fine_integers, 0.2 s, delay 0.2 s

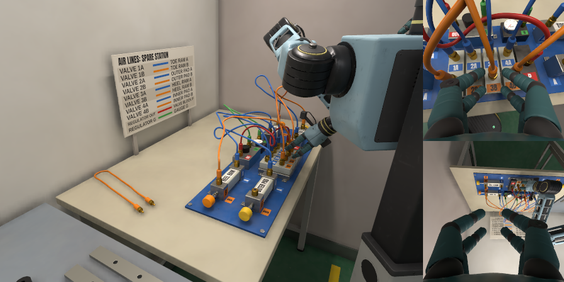R 398 -230 461, 32 56 -77, -87 50 0, 26, tips 19 -21 131, 19 21 131, -19 21 131, -19 -21 131. L 330 135 81, 44 50 -74, 76 -65 2, 26, tips 19 21 131, 19 -21 131, -19 -21 131, -19 21 131. Base. Camera -508 477 495, 91 -4 -40, -5 -100 -2
39772,-23032,46135,-12519,21658,4599,2615,1869,-2092,13074,1857,2143,13071,-1857,2080,13068,-1857,-2099,13050,32961,13515,8065,-24373,-11356,-9490,2610,1887,2107,13058,1857,-2123,13099,-1857,-2084,13084,-1857,2096,13123,0,0,0

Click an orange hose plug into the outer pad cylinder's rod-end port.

39769,-23051,46122,-12518,21661,4601,2646,1874,-2089,13076,1857,2122,13065,-1857,1996,13054,-1857,-2105,13046,30045,10144,11664,-24688,-11502,-9004,2629,1886,2100,13062,1857,-2121,13091,-1857,-2058,13093,-1857,2048,13132,-1,-2,-2
